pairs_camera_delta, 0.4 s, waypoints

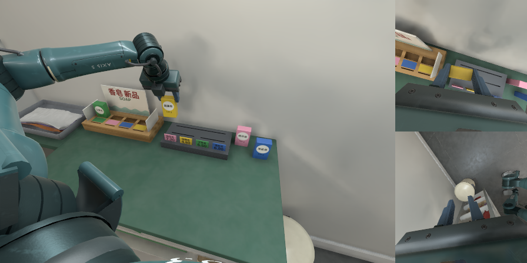R 457 167 269, 18 68 71, -60 65 -47, 32. L -100 -118 627, 9 37 93, 98 11 -14, 50. Base. Head 36 40. Camera 486, 0 -77 -64

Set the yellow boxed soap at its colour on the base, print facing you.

R: position x=+0 y=+0 z=+0 | L: position x=-120 y=-11 z=+34 rotation rx=-0.2 ry=+3.6 rz=+3.2 grip=-4 | head pan=-0.1 tilt=+0.0
